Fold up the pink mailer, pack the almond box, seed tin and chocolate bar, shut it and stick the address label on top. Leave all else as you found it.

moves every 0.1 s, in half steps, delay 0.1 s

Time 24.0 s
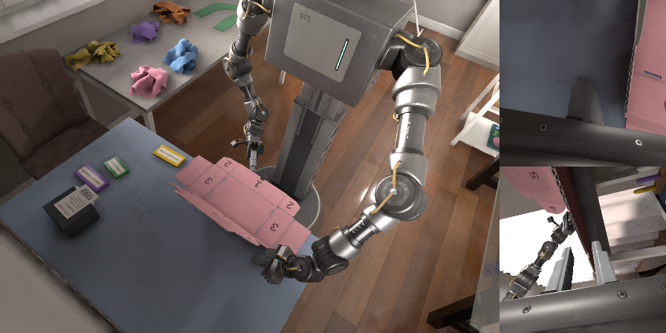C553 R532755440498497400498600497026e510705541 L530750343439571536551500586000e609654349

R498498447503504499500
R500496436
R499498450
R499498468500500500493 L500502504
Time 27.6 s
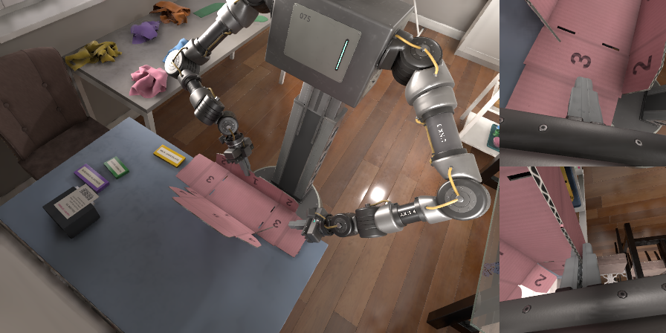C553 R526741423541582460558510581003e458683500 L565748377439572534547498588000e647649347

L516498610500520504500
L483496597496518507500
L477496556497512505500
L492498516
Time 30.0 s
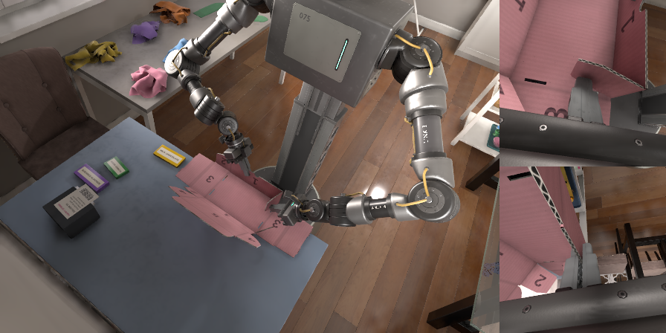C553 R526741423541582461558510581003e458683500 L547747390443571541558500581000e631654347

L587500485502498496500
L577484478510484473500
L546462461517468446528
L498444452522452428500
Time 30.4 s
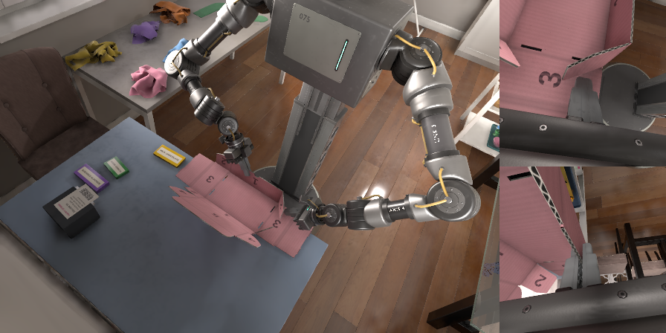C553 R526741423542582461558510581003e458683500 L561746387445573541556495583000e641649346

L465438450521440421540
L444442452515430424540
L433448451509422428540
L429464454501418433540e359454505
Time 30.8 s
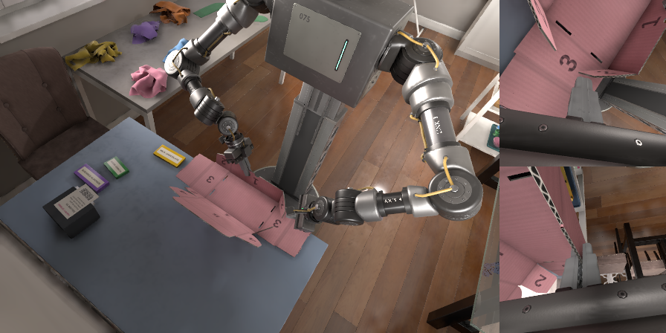C553 R526741423542582461558509581003e458683500 L558735377470588536511465593000e627636341

L425476454493416435540
L422484454485416438540
L425486458480420444540
L447488472484444462500
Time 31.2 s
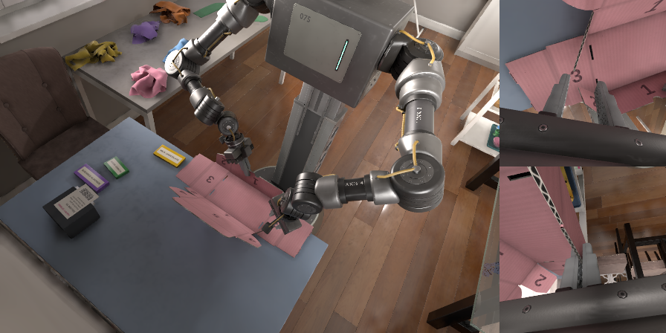C553 R526741423542582461558510581003e458683500 L544730368493597524448476582042e600629344

hold
hold
hold
L500500500
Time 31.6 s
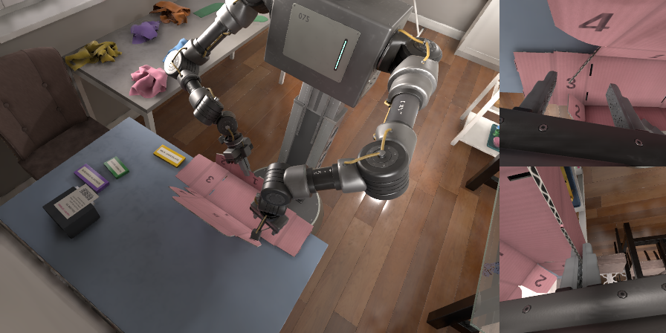C553 R526741423542582461558510581003e458683500 L538728365505598517426492567067e587628349

L498504504498500499500
L509530514
L522560523497500501500
L530578529
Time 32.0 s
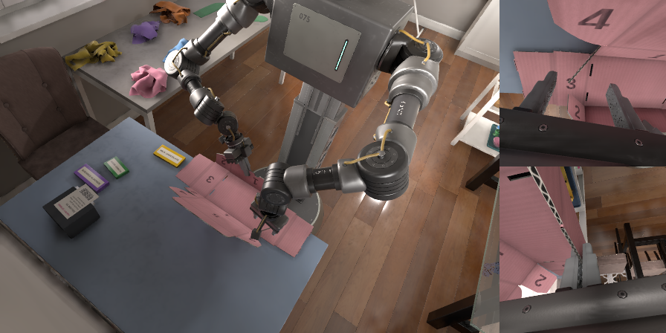C553 R526741423542582461558510581003e458683500 L538730365505599516426493567067e587629349

L524578531499500502472
L510558532
L495536531500500500460
L487516525500500500460
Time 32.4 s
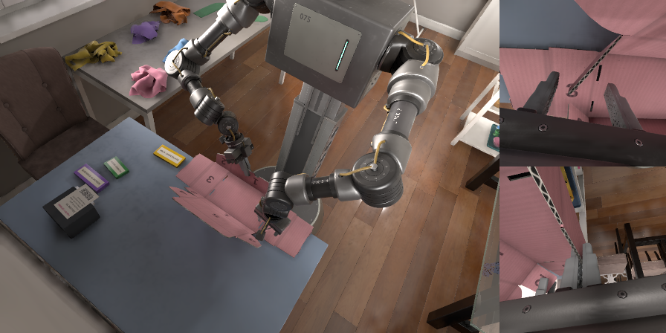C553 R526741423541582461558510581003e458683500 L543744371504599516427492567055e588640351

L486508518500500500460
L490502511
hold
L503500499
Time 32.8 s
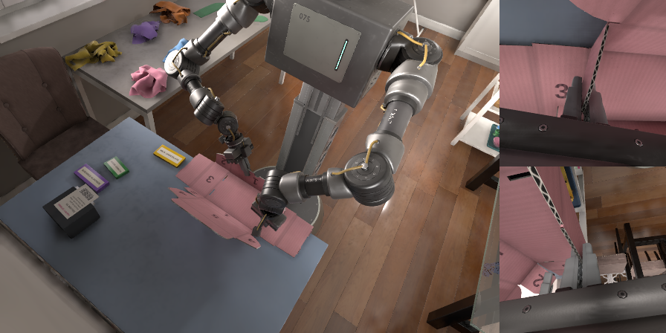C553 R526741423542582461558510581003e458683500 L540746375504599516427492567002e585642353

L503502499497500501500
L505508503487500507500
L507512504475500514500
L508516506467502519500
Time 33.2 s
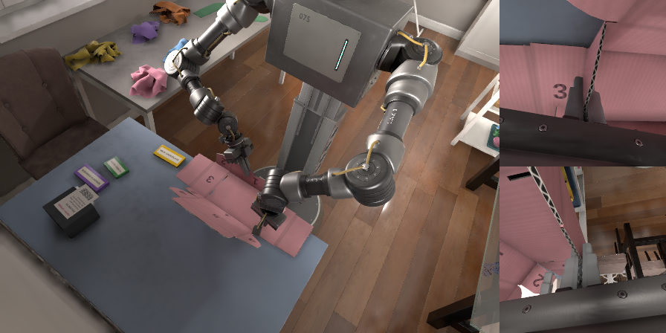C553 R526741423542582461558510581003e458683499 L540747375502599513427492568002e586642352

L508516506466502521500e512512499
L506518506466502521500e508516502
L504518505466500521500e501522507
R500500496503502495500 L503518504467500519500
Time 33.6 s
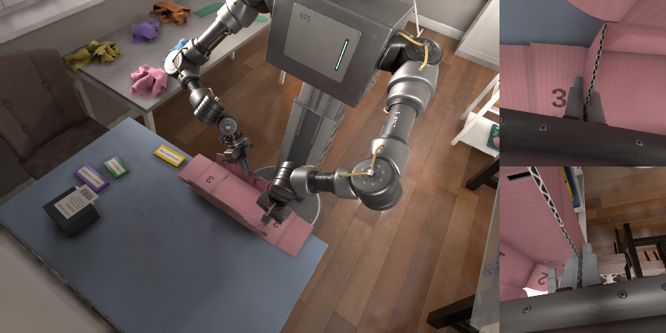C553 R526741423542582461558509581003e458683499 L541750377486599492428495569002e591645351

R500500491506502494500 L504520502469500520500
R499500488508502493500 L504520502477500513500
R498500490506502494510 L504520502485500508500
R499496493502502496507 L502516501
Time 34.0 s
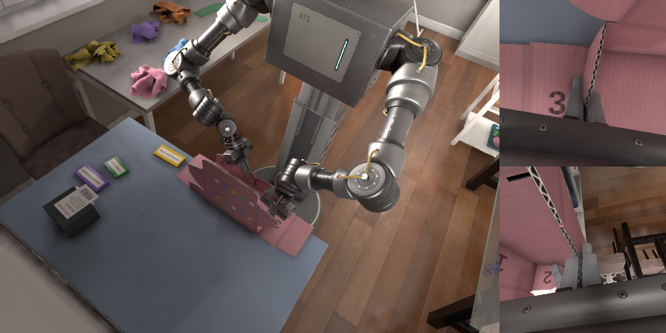C553 R526742422544582464558505581003e458682497 L542753377472592472428499569002e592651353

R500494496496502498517 L502516501
R499490497
R492488507497500501500
R477460517488488505500
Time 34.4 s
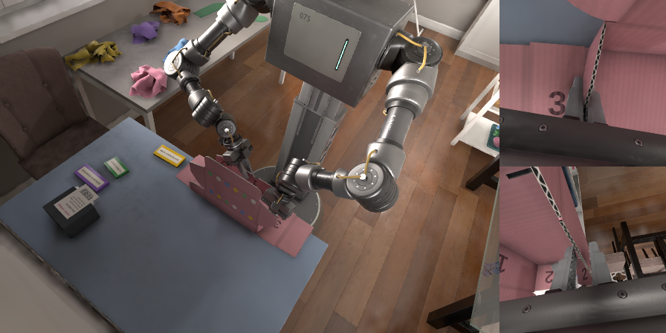C553 R526741422544582464558504581020e458682497 L542753377471591470428500569002e591652354

R463438532478472511500
R463444537463448519500
R473470533450428526497
R480496533443418531500
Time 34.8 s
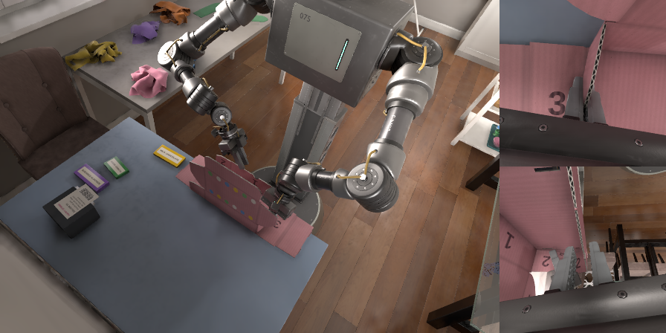C553 R520732427545580460543519588020e451676504 L542753377471591470428500569002e591652354

R480508534440416536500
R477516540438418540494
R473522542436418543491
R471526539437422546500
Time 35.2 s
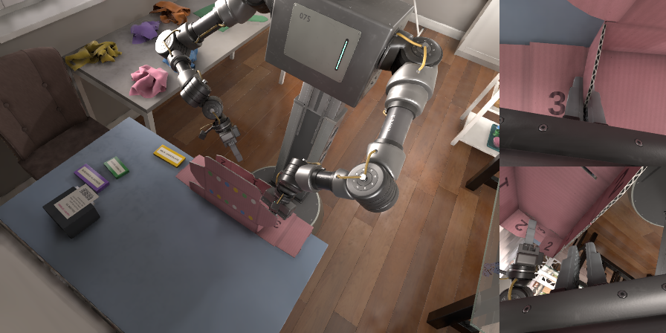C553 R516732434550575457484557580011e449673516 L542753377471591470428500569002e591652354

R469528533438424549495
R471530530439422551500
R474530527442422551500
R479530523444418550500e493484514
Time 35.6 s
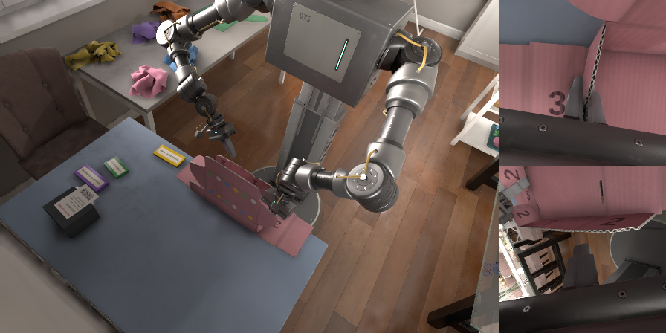C553 R510737441551572452433567531000e448671527 L542753377471591470428500569002e591652353

R479530518444416550500e490484502
R479528514445416548500
R481528515445416544500
R480526512445414544500
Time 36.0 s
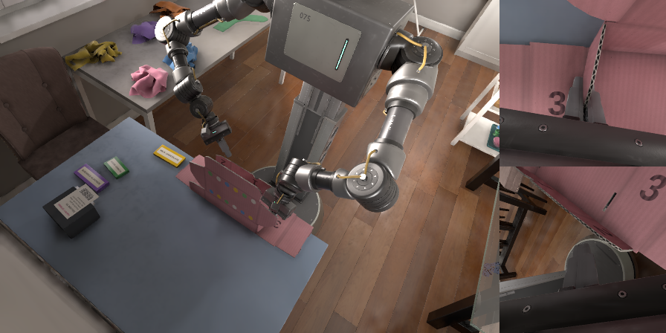C553 R506743445553571454415540465000e446668529 L542753377471591470428500569002e591652354

R480526508446420542500
R486516501463446528500
hold
hold
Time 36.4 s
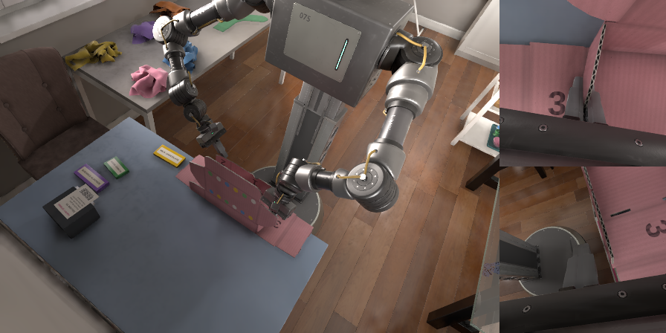C553 R503748447557571458439501421000e445667527 L542753377471591470428500569002e591652354

R500500500
hold
R491500491
R478498477
R469498465
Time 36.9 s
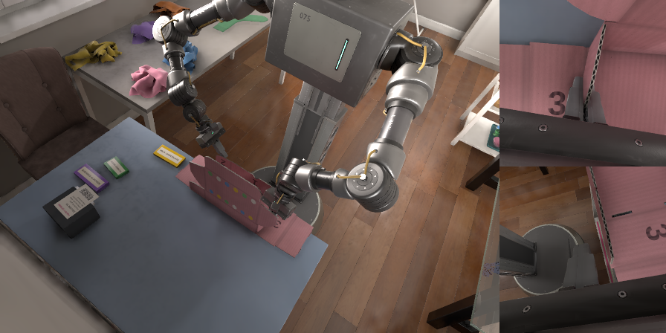C553 R503748447557571458441500419000e445667527 L542753377471591470428500569002e591652354

R470498462
R476500460
R480498453
R487498448
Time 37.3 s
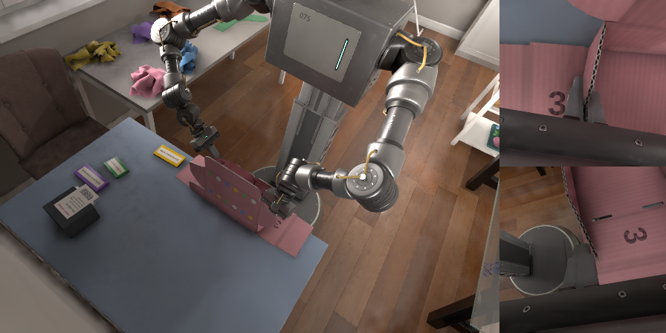C553 R497747440557571458441500419000e444666521 L542753377471591470428500569002e591652354

R497498442
R509498439
R523498440500500500500
R532498447
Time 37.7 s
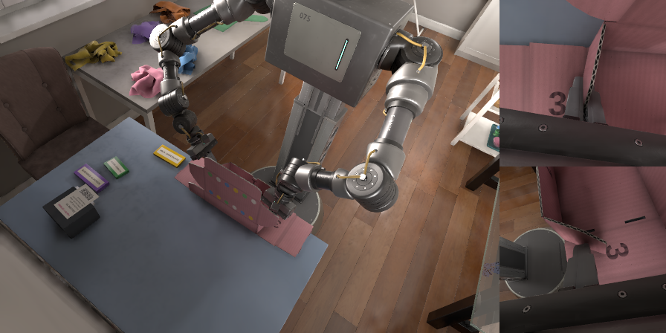C553 R496747430557571458441500419000e445668512 L542753377471591469428500569002e591652354

R534500461
R523502478
hold
R493500505
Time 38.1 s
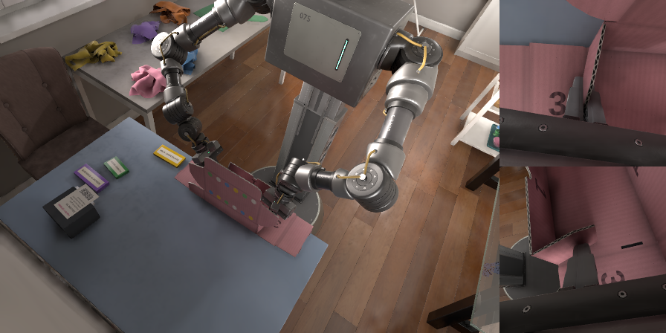C553 R502747422557571458441500419000e447671505 L542753377471591469428500569002e591652354

R475500518
R464502542
R460504572
R445506575502504492500
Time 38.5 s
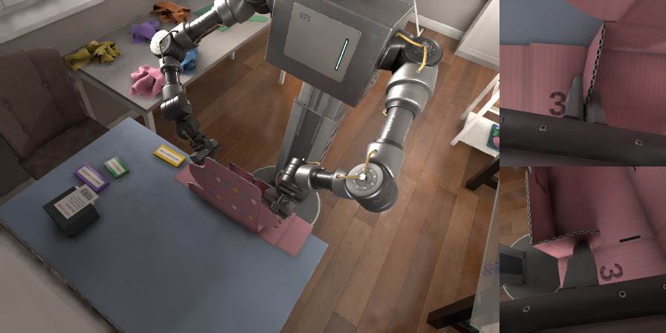C553 R499747426557571458441500419000e446669509 L542753377471591469428500569002e591652354

R418506552506510480500
R402506514507518470500
R404502481507522465500
R422500450500522470500
